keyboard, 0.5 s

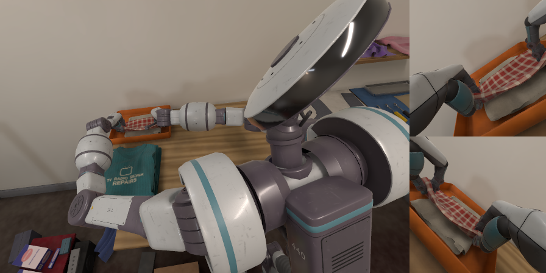R -329 833 958, -11 95 28, -38 -30 87, 2, tips 22 46 152, 30 67 155, 6 70 153. L -550 831 933, -2 95 31, 7 31 -95, 1, tips 21 -47 152, 29 -68 155, 4 -68 153. Base. Camera 1660, -5 71 71, 100 6 0

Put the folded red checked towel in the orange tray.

R> z48 thumb 0 -12 1 index 0 11 -1 middle 0 10 0 L> z49 thumb 0 13 1 index 0 -12 -1 middle 1 -10 0
